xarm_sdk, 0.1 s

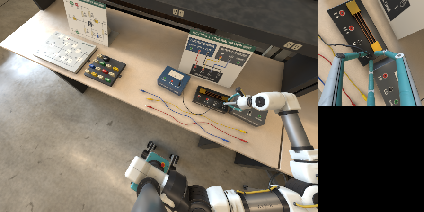R 655 -226 84, 30 21 -93, 59 -81 0, 26, tips 0 -19 199, 17 10 199, -17 10 199. Base. Camera 161 17 848, 31 18 -93, 48 -88 -1
arm.set_servo_cartesian([655.1, -225.9, 84.1, 179.9, -21.3, 35.8])
arm.set_gripper_position(127)
arm.move_thumb(0.0, -19.3, 199.4)
arm.move_index(16.6, 9.7, 199.1)
arm.move_middle(-16.8, 10.5, 199.4)
base.move(0.0, 0.0, 0.0)

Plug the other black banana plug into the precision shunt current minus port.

arm.set_servo_cartesian([654.1, -223.5, 87.1, 180.2, -6.5, 36.5])
arm.set_gripper_position(99)
arm.move_thumb(0.0, -16.3, 198.9)
arm.move_index(13.6, 8.2, 198.6)
arm.move_middle(-13.8, 7.9, 198.9)
base.move(0.1, 0.1, 0.0)
